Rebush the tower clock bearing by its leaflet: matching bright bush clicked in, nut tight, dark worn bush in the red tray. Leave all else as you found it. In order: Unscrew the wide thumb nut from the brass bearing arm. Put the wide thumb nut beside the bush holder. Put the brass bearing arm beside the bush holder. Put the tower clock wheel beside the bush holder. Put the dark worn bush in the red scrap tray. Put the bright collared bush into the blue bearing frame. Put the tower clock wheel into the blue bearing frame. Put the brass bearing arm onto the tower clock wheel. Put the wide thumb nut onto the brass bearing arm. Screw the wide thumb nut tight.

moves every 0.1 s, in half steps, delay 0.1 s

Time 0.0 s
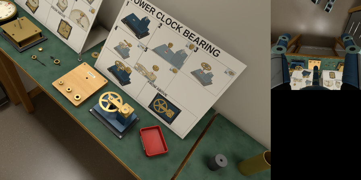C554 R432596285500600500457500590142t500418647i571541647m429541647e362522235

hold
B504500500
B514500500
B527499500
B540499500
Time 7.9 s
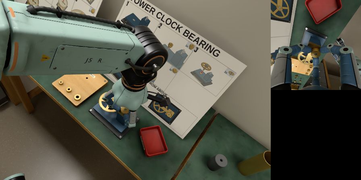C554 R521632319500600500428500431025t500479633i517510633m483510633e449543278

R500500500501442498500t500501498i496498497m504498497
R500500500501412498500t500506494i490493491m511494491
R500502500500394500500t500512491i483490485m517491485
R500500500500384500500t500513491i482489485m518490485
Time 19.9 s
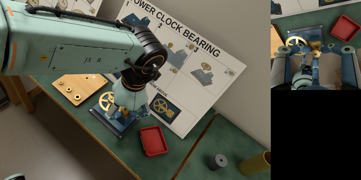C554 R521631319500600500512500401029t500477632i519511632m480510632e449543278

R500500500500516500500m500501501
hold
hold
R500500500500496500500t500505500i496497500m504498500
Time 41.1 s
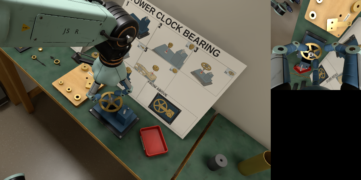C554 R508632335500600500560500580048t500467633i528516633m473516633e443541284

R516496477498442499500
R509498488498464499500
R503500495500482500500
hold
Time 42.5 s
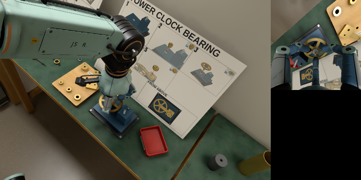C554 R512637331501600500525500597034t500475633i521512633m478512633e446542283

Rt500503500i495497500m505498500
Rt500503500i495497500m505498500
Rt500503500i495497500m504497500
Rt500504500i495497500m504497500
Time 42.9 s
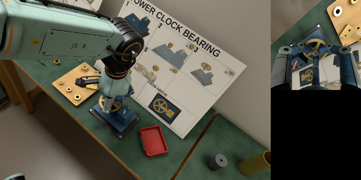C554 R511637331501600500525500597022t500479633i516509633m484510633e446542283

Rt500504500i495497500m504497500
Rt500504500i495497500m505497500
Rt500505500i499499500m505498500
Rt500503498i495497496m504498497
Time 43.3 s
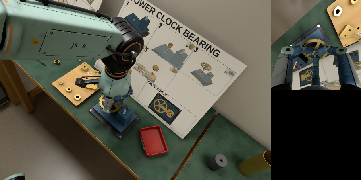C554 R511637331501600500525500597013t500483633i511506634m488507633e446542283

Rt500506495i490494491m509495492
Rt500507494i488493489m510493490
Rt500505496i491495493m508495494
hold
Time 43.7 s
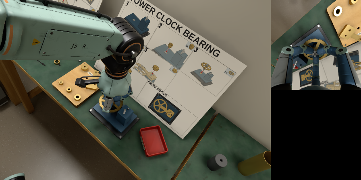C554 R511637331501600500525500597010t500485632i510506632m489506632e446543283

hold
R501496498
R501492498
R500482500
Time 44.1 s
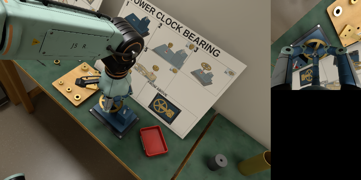C554 R512637331501600500525500597010t500484632i510505632m489506632e446542283

R498472501
R491474510
R484482521m508496494
R470492542t500507496i490494493m509495493
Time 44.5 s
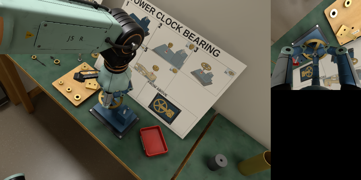C554 R510632332501600500525500597010t500484632i510505632m489506632e444541282

R455498558t500508495i488494491m511494491
R440504575i488493491
R436508582
R439514581
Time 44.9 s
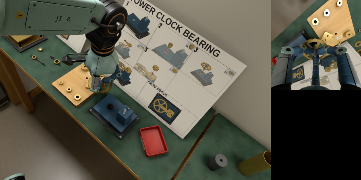C554 R500632346501600500525500597010t500484632i510505632m489506632e441541287

R448516569
R464516548
R478518529
R491518512
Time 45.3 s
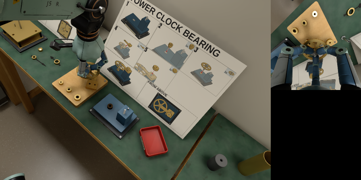C554 R490636359501600499525500597010t500484632i510505632m489506632e439544294

R497518503
R500512500
hold
hold
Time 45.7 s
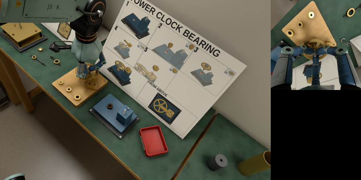C554 R489639360501600500525500597010t500484632i510505632m489506632e439545295

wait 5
R499500504
R498502506
R499506504
R500506500
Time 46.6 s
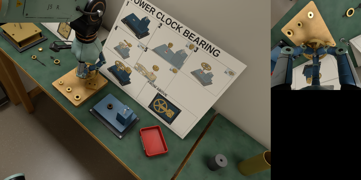C554 R489639361501600500525500597010t500484632i510505632m489506632e439546296

R501508498
R500508500
R500508500
R500508500
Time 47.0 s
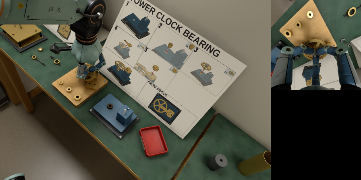C554 R489641361501600500525500597010t500484632i510505632m489506632e440546296

R500508500
R500506500
hold
hold
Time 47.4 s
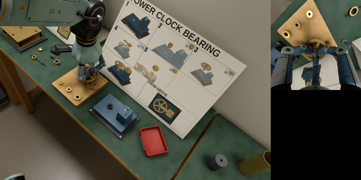C554 R489643361501600500525500597010t500484632i510505632m489506632e440547296

Rt500506496i491495493m509495493
Rt500502499i497498498m503498498
R500498500t500499500i501500500m499500500
Rt500497500i503502500m497502500
R500496500t500495500i504503500m496503500
R500492500t500494500i508505500m493504500
R500484500t500497500i506504500m495503500
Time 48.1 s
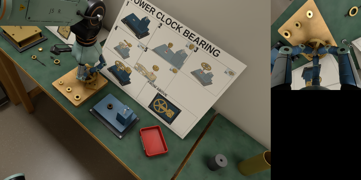C554 R489642361501600500525500597018t500480632i513508633m486508632e440546296

R501478498t500500501i504502500
R507476489t500501500
R516480477t500501500
R532490459
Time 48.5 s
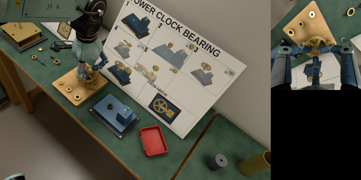C554 R490638359501600500525500597026t500479633i518510633m482510632e439545295

R545500440
R558508422
R564516416
R559520421
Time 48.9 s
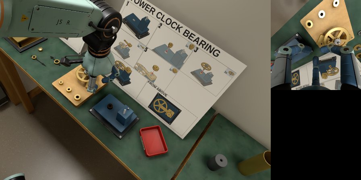C554 R501638345500600500525500597026t500479632i518510633m482510632e442543289

R552524431
R536524450
R522524471
R510520486
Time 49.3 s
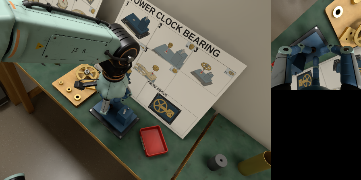C554 R511643332500600500525500597026t500479632i518510633m482510632e447544284

R503518497
R500510500
hold
hold
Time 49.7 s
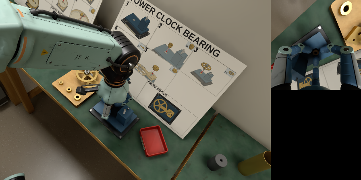C554 R511646331500600500525500597026t500479632i518510633m482510632e448545284

R500502500t500505500i495498500m504498500
R500506500501500502500
Ri495498500m504498500
R501502498500500500500t500504500i496497500m504498500
Rt500499500i496497500m504498500
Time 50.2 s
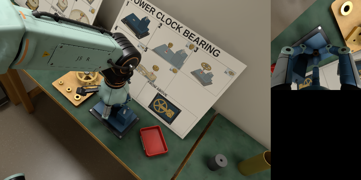C554 R511647331499600500525500597017t500484632i514509633m485508632e448545284

R500500500i500499500m504498500
Rt500503498i495497496m504497497
Rt500511493i486492488m513493489
Rt500516489i479488481m519489482
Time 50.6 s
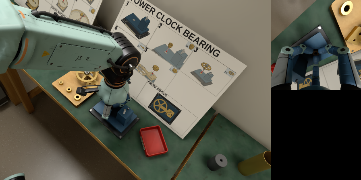C554 R511647331500600500525500597014t500484632i513508633m487507632e448545284

Rt500511493i484490487m516492488
hold
hold
R500496500
R500492500
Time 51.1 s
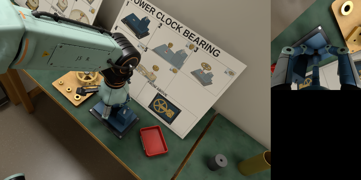C554 R511647331500600500525500597012t500486631i512508632m488507632e448545284

R500476500t500512492i482489485m516491486
R498460499t500514490i480488482m519490483
R498454499t500513491i481490484m517490485
R501450498t500511493i483491487m514491488
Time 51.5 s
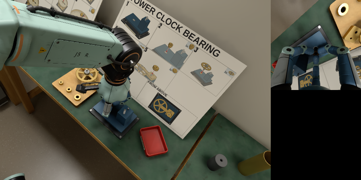C554 R511642331500600500525500597012t500486632i513507632m489507632e447544283

R508448494
R520448487
R538454473
R552464460
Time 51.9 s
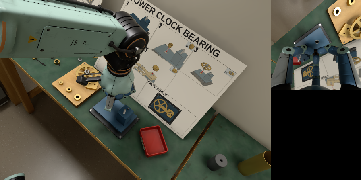C554 R513631329500600500525500597012t500486632i513507632m489507632e445541281

R567482452t500511492i482492486
R577498446
R579520445t500512492i481492485m515490487
R577538444t500513490i479490482m517489484
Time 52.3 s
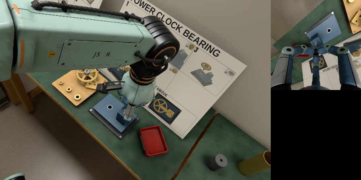C554 R527626319499600500525500597012t500486632i513507632m489507632e452546279

R569552450t500515489i477489480m519488482
R560556456t500516488i476489479m520487481
R542554468
R526546482t500514489i478490481m518488483
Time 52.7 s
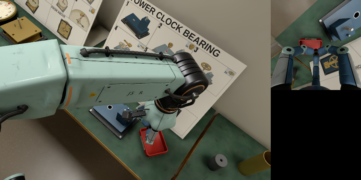C554 R543637308499600500525500597012t500486631i513507632m489507632e463556277

R512530493t500513491i480491484m516489486
R502512499t500511492i482493486m514491488
hold
hold
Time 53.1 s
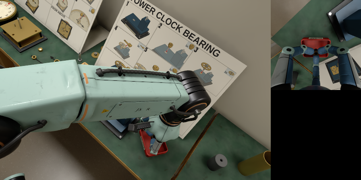C554 R546644305499600500525500597012t500486631i513507632m489507632e467560276

hold
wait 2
R502506501
R503512503
R503518503
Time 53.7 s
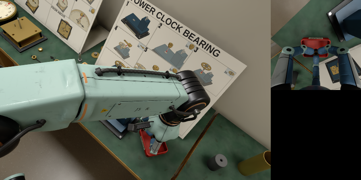C554 R546644305500600500525500597012t500486631i513507632m489507632e467560276

R500520500
R500520500
R500518500
R500514500
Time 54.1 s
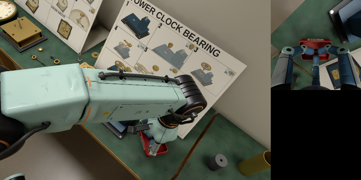C554 R546648306500600500525500597012t500486631i513507632m489507632e468562277

R500510500
hold
Rt500512492i480493485m515490487
Rt500513490i478492483m517489485
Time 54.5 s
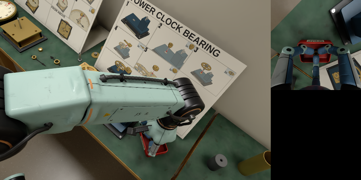C554 R546650306500600500525500597012t500486631i513507632m489507632e468563277

Rt500515489i476491480m519488482
Rt500512491i481492485m516490486
Rt500504497i493497496m506496496
R500500500t500499500i501500500m499500500
Rt500497500i503502500m497502500
R500498500t500495500i504502500m496503500
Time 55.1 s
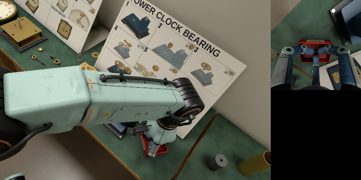C554 R546650306500600500525500597013t500485632i513507633m488507632e468562277

R500494500498500499500t500486501i511507499m488507500
R500486500t500489501i510506500m489506500
R500470500t500493500i506504500m493503500
R498452499t500499500
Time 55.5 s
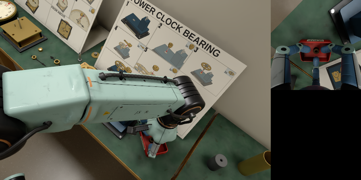C554 R546648306500600499525500597035t500473633i522513632m479513632e467562277

R488440505500502500500
R475436514500504500500
R451438528500508500500
R427446540500512500500
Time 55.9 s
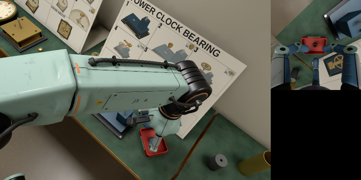C554 R544636307501600500526500597039t500472633i524514632m476514632e464557277

R408466550499516502500
R398484557499518502500
R395504559499518502500
R395518559501518502500
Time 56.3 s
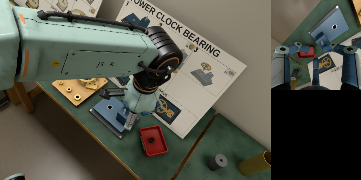C554 R525628318501600499537500593039t500472633i524514632m476514632e450544278

R395530559501518502500
R393540558499518502500
R393546558500518500500
R395548559502518501500
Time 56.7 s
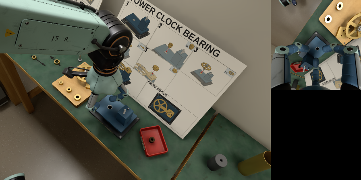C554 R502634330500600499549501587039t500472633i524514632m476514632e439537280

R405544551501516502500
R418536544501514502500
R444522532502510501500
R466508520500506500500
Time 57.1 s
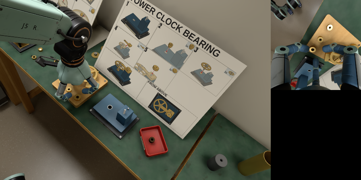C554 R481644342500600499560500580039t500472633i524514632m476514632e433536284

R483502508
hold
hold
hold
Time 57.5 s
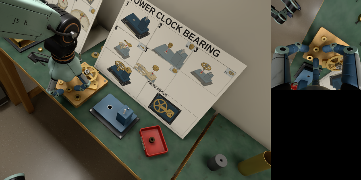C554 R476645344501600499562500578039t500472633i524514632m476514632e432535285

hold
R504506501502500501500t500506500i496497500m504498500
R503512503
R503516503t500505500i496497500
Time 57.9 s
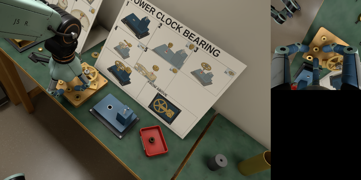C554 R476645345500600500562500578037t500474633i523513632m477513632e432536285

R501518502t500503500i496498500m504498500
R500514500t500502500i496498500m504498500
R498510499t500498500i496498500m504498500
Rt500497500i496498500m504498500
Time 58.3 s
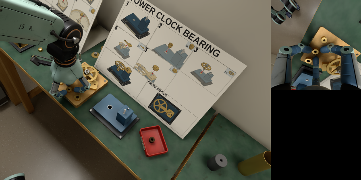C554 R477649345500600500562500578026t500479633i518510633m482511632e434537287

Ri496498500m504498500
Ri496498500m504497500
Ri496498500m504497500
Ri496497500m504497500
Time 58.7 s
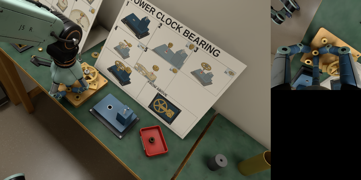C554 R476649345500600500562500578021t500476633i514508633m486508632e434537287

Rt500502500i499500500m500499500
Rt500506498i495497496m505497496
Rt500512494i487493489m512493490
Rt500516490i481489482m519490483
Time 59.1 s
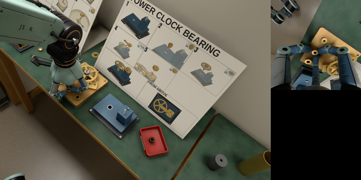C554 R476649345500600500562500578016t500479632i512507633m488506632e434537287

Ri480489481m520489482
hold
R501498498
R501496498
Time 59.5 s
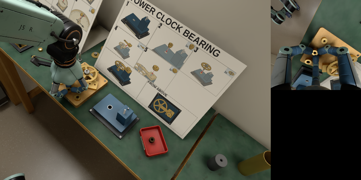C554 R476649345500600500562500578013t500483630i511507632m489506631e434537287

R500488500i479488481
R502480499
R512478495500496500500
R525480490500490500500
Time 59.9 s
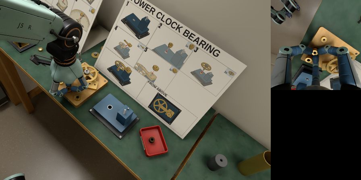C554 R477647345500600500562500578013t500482630i511506632m489506632e433536286

R548484482500482500500
R572490472500476500500
R590496466500470500500
R599498463500466500500
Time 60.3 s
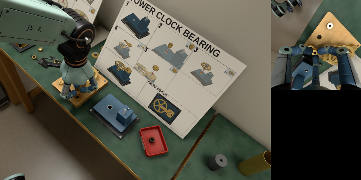C554 R487644341500600500552500586013t500482630i511506632m489506632e436537285

R595500463500468500500
R581502468500472500500t500512493i479489480m521490481
R558500476501480498500
R535500487501488498500
